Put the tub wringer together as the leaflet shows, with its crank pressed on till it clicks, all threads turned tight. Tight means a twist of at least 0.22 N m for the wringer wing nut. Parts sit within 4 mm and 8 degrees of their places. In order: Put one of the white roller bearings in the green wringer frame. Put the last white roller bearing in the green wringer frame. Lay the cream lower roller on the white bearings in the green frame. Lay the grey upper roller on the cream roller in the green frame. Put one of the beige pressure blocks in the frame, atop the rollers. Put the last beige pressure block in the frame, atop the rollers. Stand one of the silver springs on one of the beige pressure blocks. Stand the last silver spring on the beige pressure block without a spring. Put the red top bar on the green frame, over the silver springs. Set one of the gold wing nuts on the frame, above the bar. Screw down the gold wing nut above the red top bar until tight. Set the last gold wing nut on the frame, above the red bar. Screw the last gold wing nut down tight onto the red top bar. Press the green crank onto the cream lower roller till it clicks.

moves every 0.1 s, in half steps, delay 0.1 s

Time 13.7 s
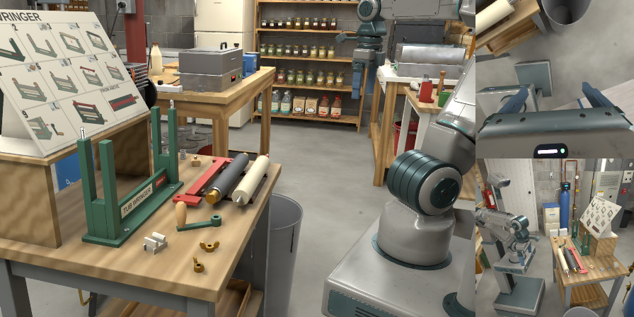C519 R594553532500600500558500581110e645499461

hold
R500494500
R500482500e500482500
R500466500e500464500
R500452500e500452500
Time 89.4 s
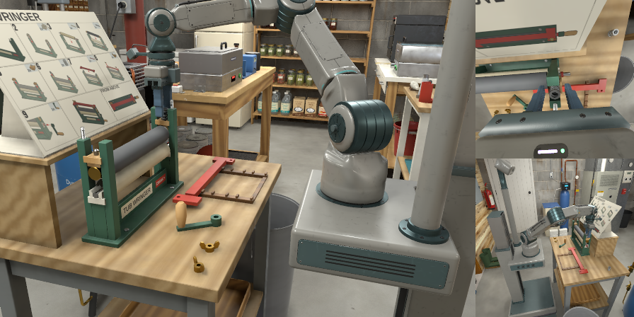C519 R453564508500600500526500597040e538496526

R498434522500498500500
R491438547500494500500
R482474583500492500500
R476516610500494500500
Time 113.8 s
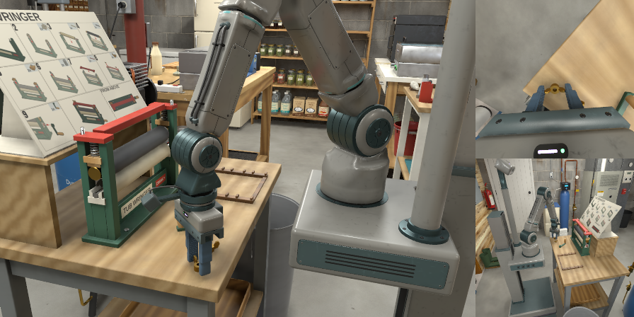C519 R485611409500600500446500584041e525476438

R500376502
R494360500
R488356503
R470360506502496500500
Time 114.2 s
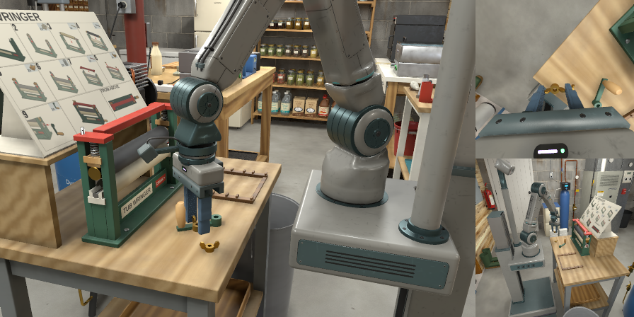C519 R485585409500600499447500584041e541467447

R451368513502492500500
R421388522500488498500
R396408531500488498500
R379432543500486500500
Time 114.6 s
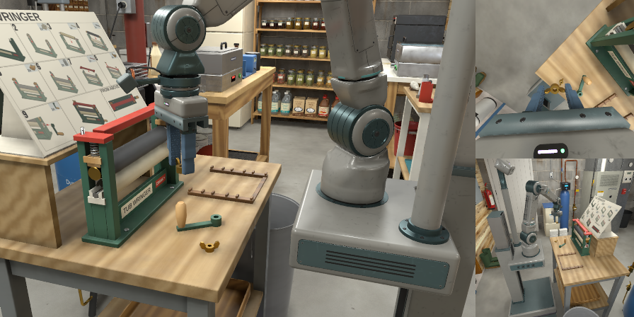C519 R473560412500600500441500581041e543466450

R373446553502486500500
R370458561502488500500e419534496
R370466565500490500500
R376472565500490502500
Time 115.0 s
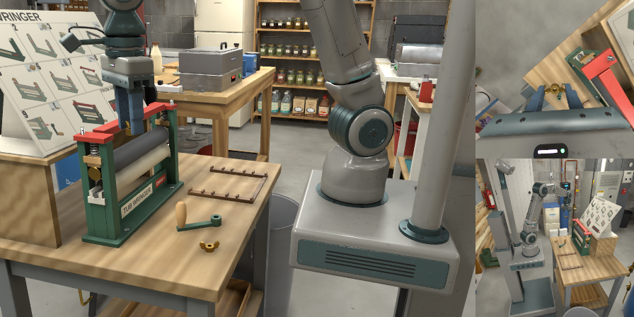C519 R448549423501600500435500576041e527473450

R386478564500490502500
R417502546
R450524526500496500500
R481524509
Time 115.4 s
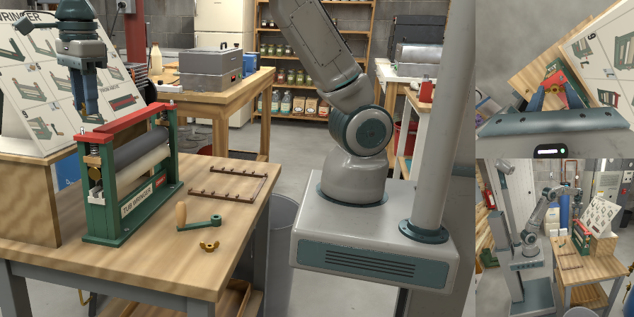C519 R429546433501600500431501572041e515480452

hold
hold
hold
R500502500
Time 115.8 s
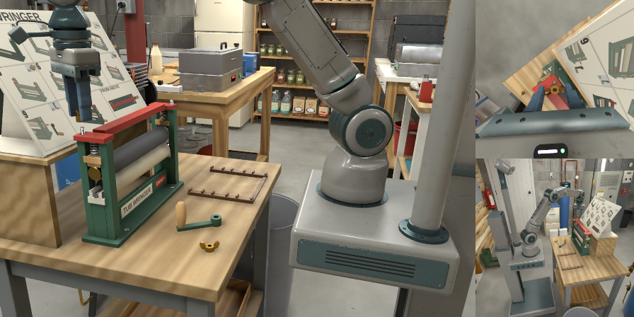C519 R427549435501600500430500571041e512482452

R500504500500498500500
R500510500
R500512502502498500500
R500512502
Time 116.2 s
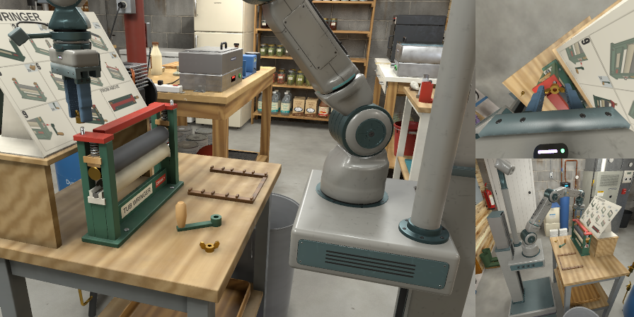C519 R427550435501600500429500571041e512482452

R500510500
R500512500
R500512500
R500514502
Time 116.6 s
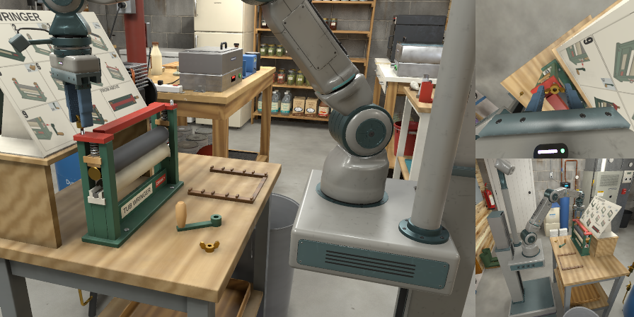C519 R427552435501600501429500570041e512482452

R500514502
R500508502
hold
hold
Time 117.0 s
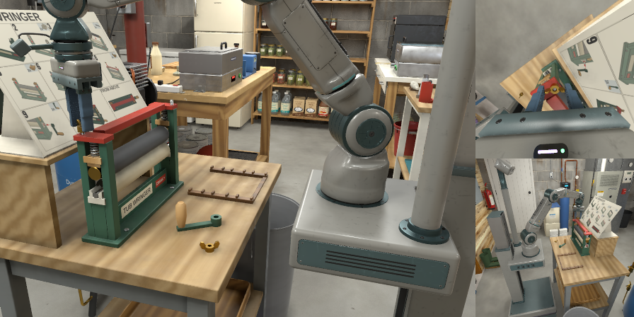C519 R427554434501600501429500570041e512482452

R500500500
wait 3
R500500502500500500513
hold
R500500500
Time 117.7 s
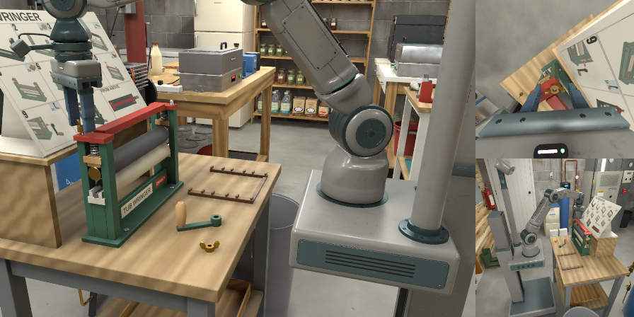C519 R427554435501600501429500570054e512482452

hold
R502498504
R513494519
R530490526
R552490504
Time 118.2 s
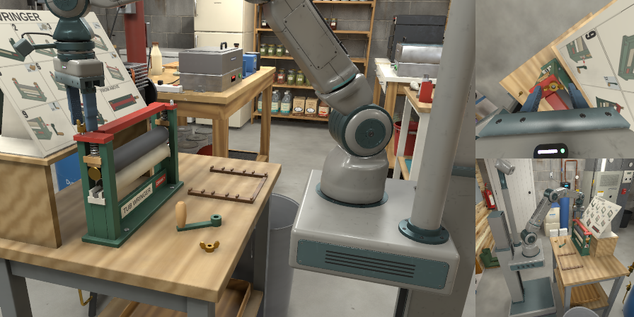C519 R429553438501600501429500570054e515480453

R560496470
R542500439
R511500433
R472502442498500500500
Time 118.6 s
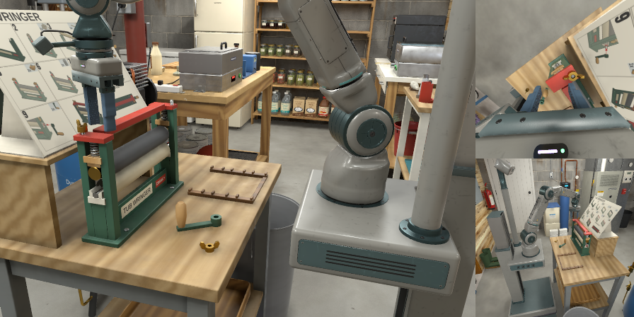C519 R437553428501600501429500570054e520476451

R445502462
R437502494
R452502531
R486500561
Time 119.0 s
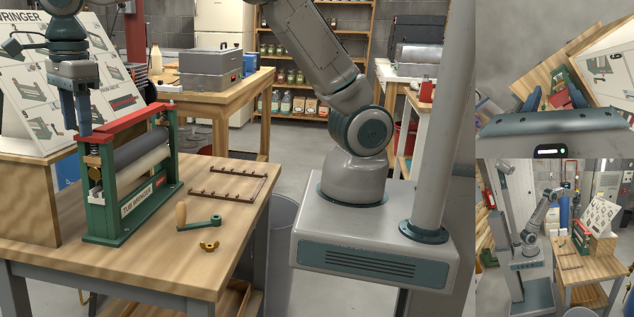C519 R427553426501600500429500570053e511483449

R521498567
R551498545
R565498513
R550500472
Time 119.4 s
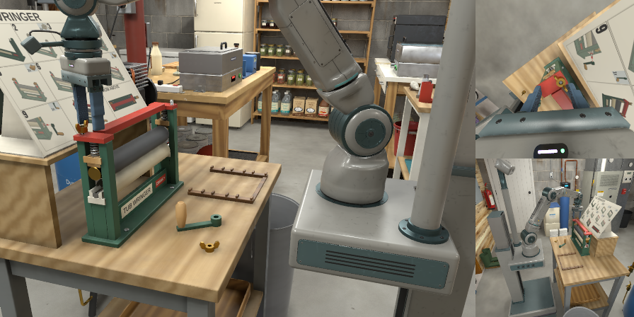C519 R435553434500600500429500570054e519477453

R520500444
R482502437
R452502449
R438502480500498500500
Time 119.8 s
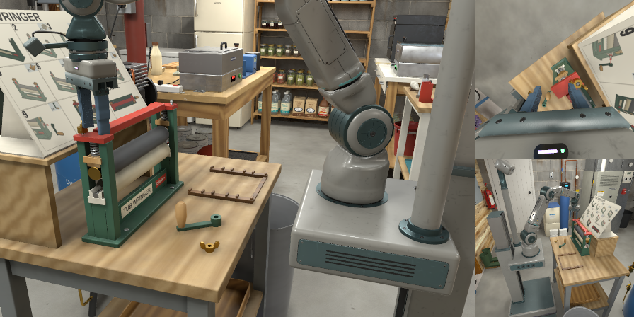C519 R435553426500600501429500571054e519477450

R445502518
R478500554
R511500567
R546498553
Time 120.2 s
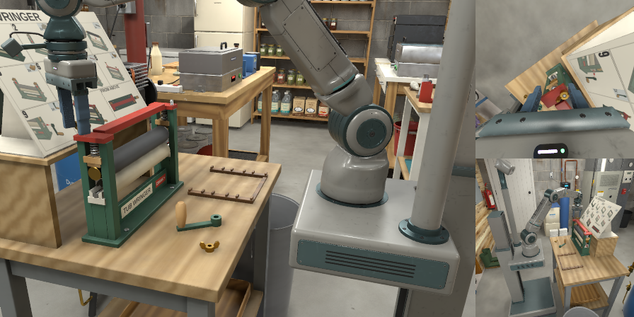C519 R428553431500600500428500570054e513482451

R562498524
R555498480
R530500448
R491502434
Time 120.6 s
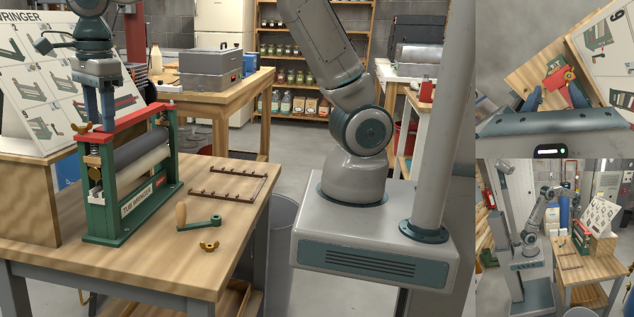C519 R438553431500600501429499570054e521476452

R458502443
R438502474
R441502510
R469500548
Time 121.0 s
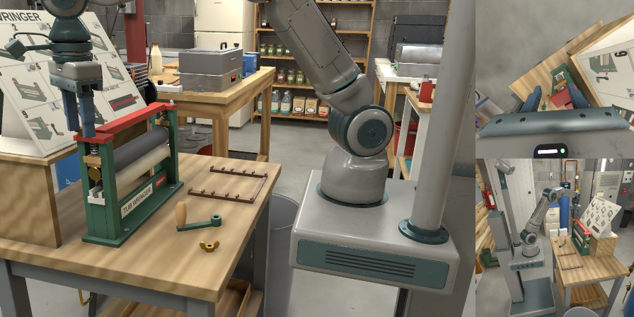C519 R428553424501600501429500570053e512483449

R503500566
R540498557
R561498534
R558498492
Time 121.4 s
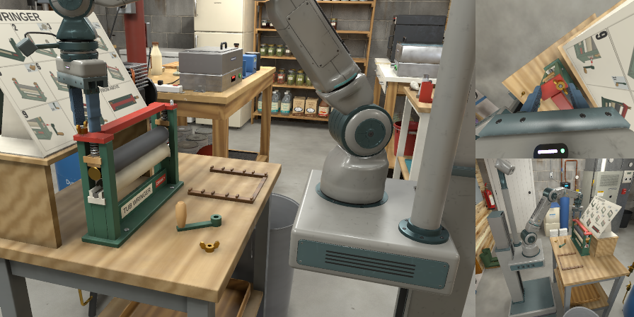C519 R432553434500600500429500570054e515480453

R537500455
R500502436
R468502438
R441502466
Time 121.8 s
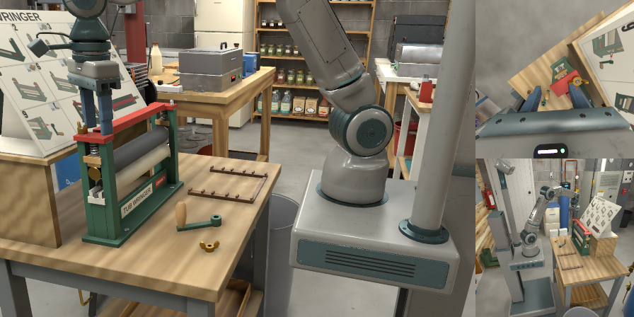C519 R435553426500600501429500570054e517478450

R438502498
R461502541
R492500565
R530498562
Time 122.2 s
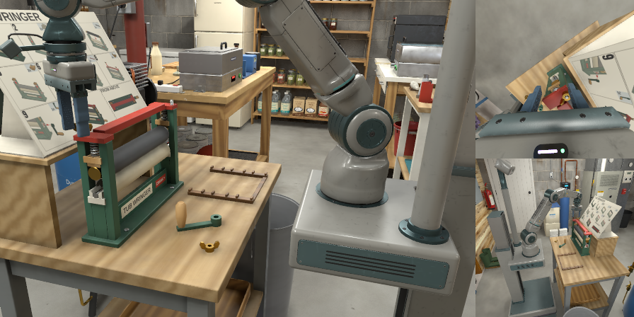C519 R427554428501600501429500570053e511483449

R545500545
R509504519
R464510501
R456512495
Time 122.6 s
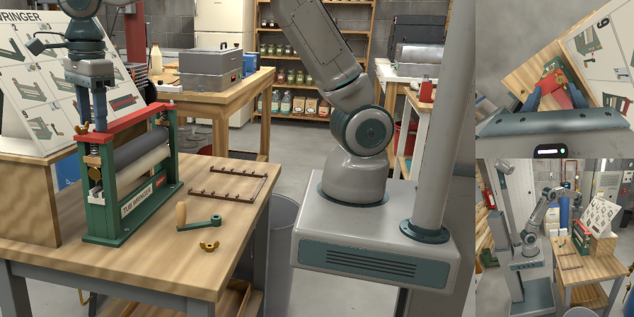C519 R429555435500600500429500570054e513481453

R482506497
hold
hold
hold
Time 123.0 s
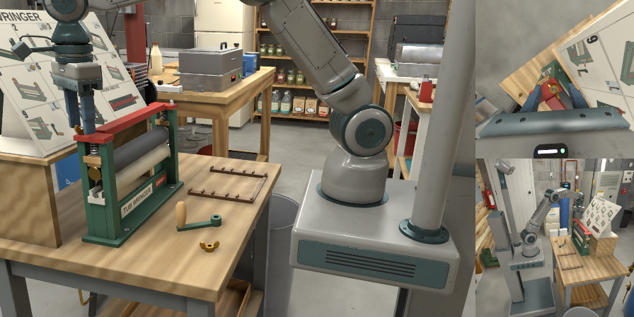C519 R427555435500600501429500570054e511482453

R500498500500508500472
R500498500500540500500
R500500500500578500500
R500500500500600500500
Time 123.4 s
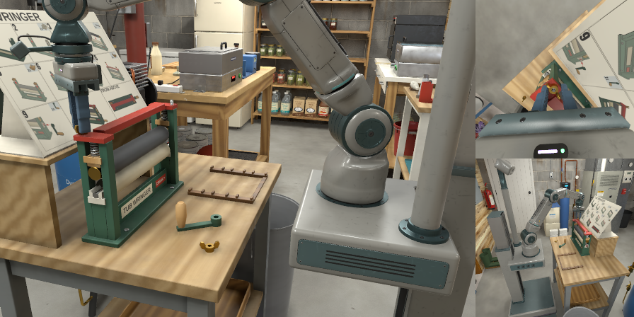C519 R427555435501600501450500586026e512482452

R500500500500604500500
R498500500500604500500
R500500500500604500500
R498500502500606502500
